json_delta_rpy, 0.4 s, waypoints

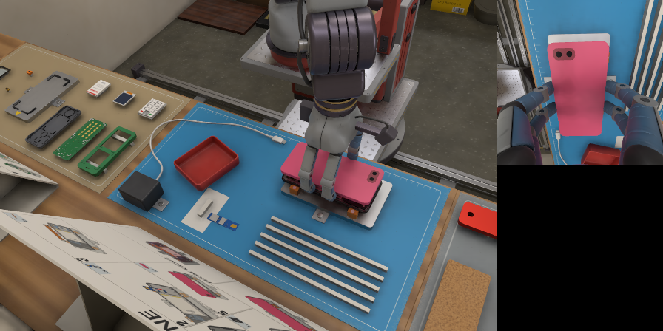R 706 257 852, 0 0 -100, 100 1 0, 70, tips 18 -44 146, 18 42 146, -18 42 146, -18 -44 146. Camera 1123 428 1404, -50 -42 -76, -52 84 -12

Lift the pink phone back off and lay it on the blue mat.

{"arm": {"position": {"x": 86.3, "y": 24.8, "z": 5.9}, "grip": 0.44, "thumb": {"thumb_x": 0.0, "thumb_y": 12.0, "thumb_z": -1.0}, "index": {"index_x": 0.0, "index_y": -22.0, "index_z": -3.7}, "middle": {"middle_x": 0.0, "middle_y": -22.2, "middle_z": -3.7}, "ring": {"ring_x": 0.0, "ring_y": 24.1, "ring_z": -3.8}}}
